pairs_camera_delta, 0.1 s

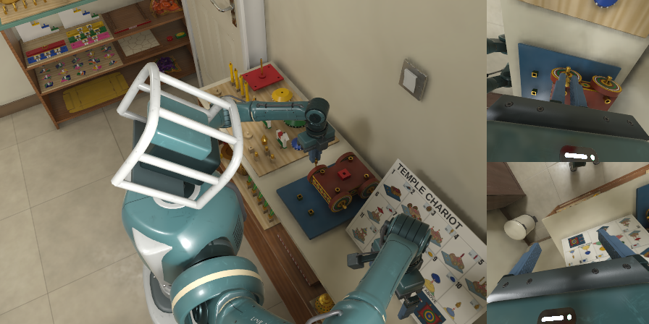R 302 260 921, 9 65 76, -30 -71 64, 110. L 236 -15 1457, 8 65 75, 89 -39 23, 10. Base. Camera 1238, -9 -65 -76

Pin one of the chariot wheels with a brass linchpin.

L: position x=+0 y=+1 z=+2 grip=-10 | base forward=+0 left=+0 turn_left=+0.0
